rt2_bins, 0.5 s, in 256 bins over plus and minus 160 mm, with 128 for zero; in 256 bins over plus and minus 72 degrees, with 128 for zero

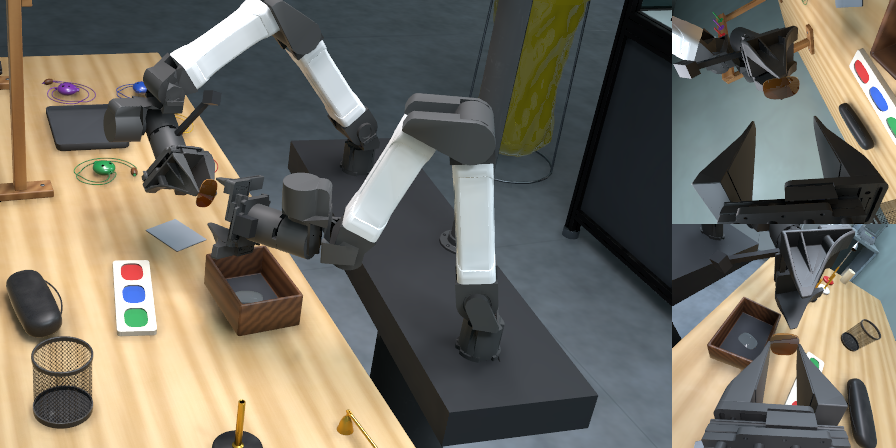R 431 -31 173, -17 87 -46, 90 33 30, 33. L 419 33 184, 70 -71 -5, 18 25 -95, 72. Camera 761 1436 994, -31 -81 -50, -95 29 12

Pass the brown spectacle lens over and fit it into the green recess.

0 129 134 138 136 133 127 148 134 119 128 128 126 128 10
